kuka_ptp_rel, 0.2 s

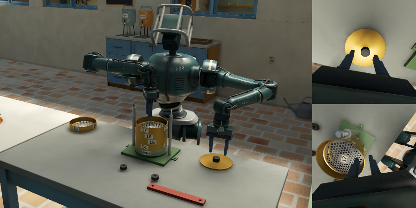R joints 107 24 -93 115 106 -88 155, 349 -40 178, 0 -1 -100, -91 -42 0, 28. L joints 89 65 -96 109 87 -84 35, 425 305 63, 0 0 -100, -16 -99 0, 55. Torso joints 384. Base. Camera 1784 341 727, -92 -22 -32, -24 97 3

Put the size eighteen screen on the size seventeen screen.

R: PTP_REL {A1 2.07, A2 4.22, A3 2.58, A4 2.35, A5 3.30, A6 -2.77, A7 -1.86}
R: GRIP(32.5)
L: PTP_REL {A1 0.04, A2 -0.06, A3 0.01, A4 0.04, A5 -0.01, A6 -0.06, A7 0.10}
